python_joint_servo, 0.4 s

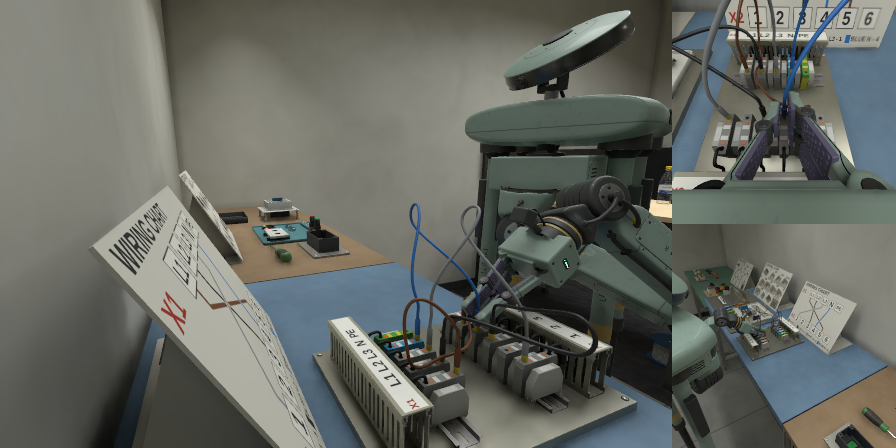R joints -91 66 55 144 99 79 -22, 634 77 89, 75 -31 -58, -37 -93 1, 8. Torso joints 555. Base. Camera 1086 265 307, -67 -72 -19, -73 68 -2
arm.servo_j([-1.593, 1.152, 0.959, 2.510, 1.726, 1.384, -0.379])
arm.gripper.move(0.008)
torso.move(0.555)
base.move(0.000, 0.000, 0.000)

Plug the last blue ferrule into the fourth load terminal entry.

arm.servo_j([-1.593, 1.153, 0.959, 2.512, 1.726, 1.385, -0.379])
arm.gripper.move(0.016)
